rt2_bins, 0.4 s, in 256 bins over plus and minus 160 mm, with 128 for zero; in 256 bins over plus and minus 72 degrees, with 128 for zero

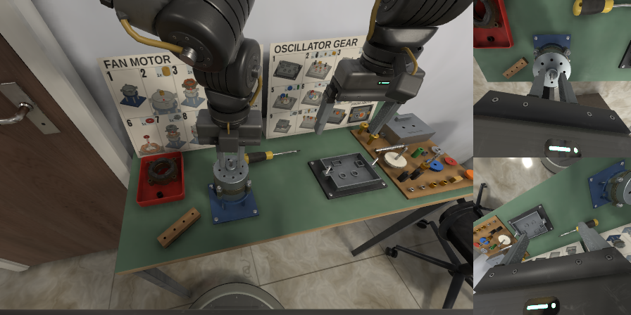R 421 -215 251, 0 0 -100, 0 100 0, 98. L 398 12 174, 0 0 -100, -3 -100 0, 26. Base. Head 0 50. Camera 127 0 510, 64 0 -77, 0 -100 0

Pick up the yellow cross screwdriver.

0 157 163 92 129 129 87 158 130 152 157 128 128 128 194 128 128 128 128 128
